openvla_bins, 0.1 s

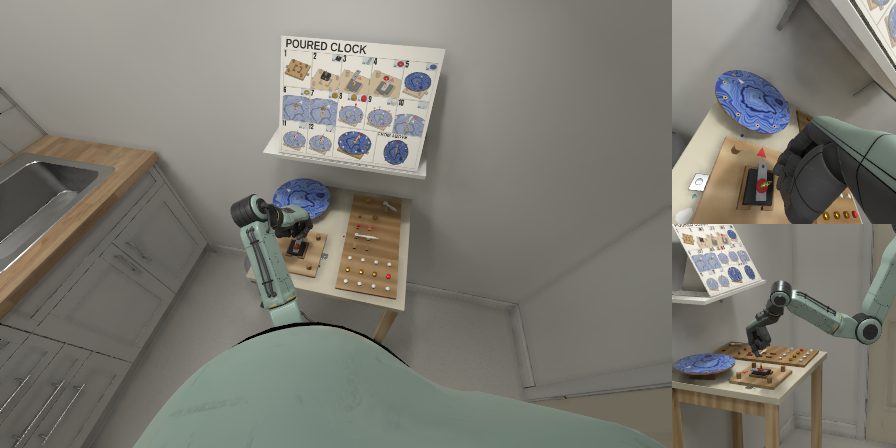R -139 38 876, 5 66 75, 59 -62 51, 0, tips 28 54 97, 28 65 150, 7 48 121, -14 47 118. Base. Head -17 53. Camera 822, 0 -61 -80

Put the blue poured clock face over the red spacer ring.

126 129 131 114 121 108 0 128 128 128 128 127 128 128 128 129 128 128 129 128 128 128 128 128
